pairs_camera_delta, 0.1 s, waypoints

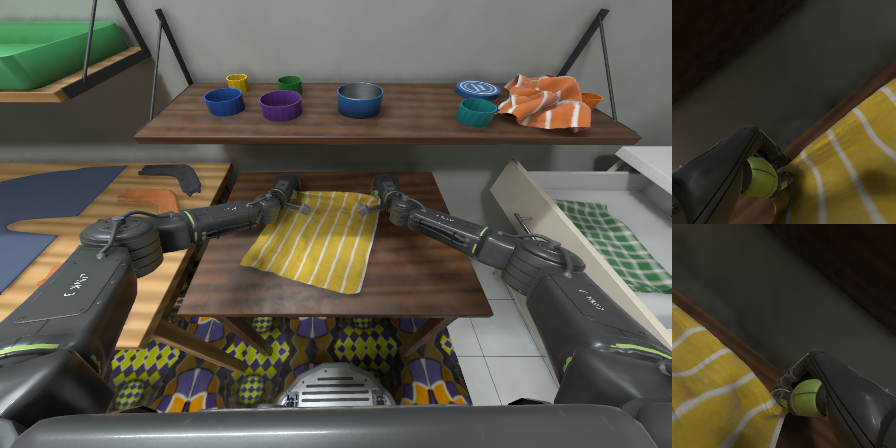R 140 -112 801, -7 11 99, -11 -99 11, 0, tips 17 45 125, 22 54 127, 4 48 126, -13 48 122, -28 50 109. L -139 -115 808, 10 13 99, -15 98 -11, 0, tips 13 -40 124, 22 -50 126, 4 -53 126, -13 -48 122, -28 -50 110. Base. Head -1 50. Camera 1327, 0 -64 -77

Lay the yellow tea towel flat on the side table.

R: position x=+0 y=+0 z=+0 rotation rx=+0.0 ry=+0.0 rz=-0.1 grip=+3 thumb thumb_x=-1 thumb_y=-11 thumb_z=+0 index index_x=-1 index_y=+8 index_z=+0 middle middle_x=+0 middle_y=+15 middle_z=+1 ring ring_x=-1 ring_y=+16 ring_z=+1 little little_x=-2 little_y=+17 little_z=+1 | L: position x=+0 y=+0 z=-1 thumb thumb_x=+3 thumb_y=+0 thumb_z=-3 index index_x=-1 index_y=-9 index_z=+0 middle middle_x=+0 middle_y=-9 middle_z=-1 ring ring_x=-1 ring_y=-18 ring_z=+1 little little_x=-2 little_y=-15 little_z=+1 | base forward=-1 left=+0 turn_left=+0.0 | head pan=+0.0 tilt=-0.4
